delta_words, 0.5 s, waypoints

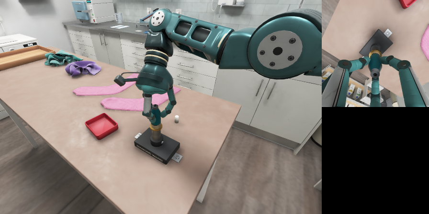R -19 305 376, 0 100 0, 41 0 91, 26, tips 0 -23 152, 19 11 153, -17 10 152. Base. Camera 460, -1 60 80, 100 2 0

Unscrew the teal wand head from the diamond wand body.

R left 2 near 2 cw 7 open 7t500496500i503502501m497502501 B500500500
